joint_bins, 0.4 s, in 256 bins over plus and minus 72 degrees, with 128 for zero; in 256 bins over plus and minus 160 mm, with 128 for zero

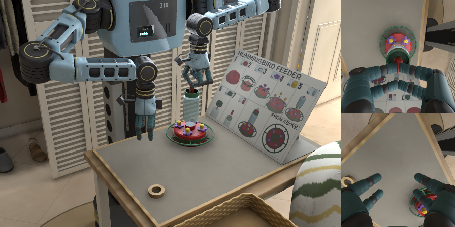R joints 64 57 -87 129 -113 84 109, 340 -169 108, 0 0 -100, -81 58 0, 62, tips 19 -39 122, 19 39 122, -19 39 122, -19 -39 122. L joints 102 30 -103 127 -86 78 -87, 319 48 209, 0 0 -100, -100 4 0, 0, tips 19 5 108, 19 -6 108, -19 -5 108, -19 5 108. Torso joints 730. Base. Camera 1225 -672 711, -73 50 -46, 55 83 1

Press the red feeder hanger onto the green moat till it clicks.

128 128 128 127 128 128 128 141 128 128 128 128 128 128 128 128 128 128 128 128 126 127 126 127 125 127 128 0 128 128 128 128 128 128 128 128 128 128 128 128 128 128 128 128
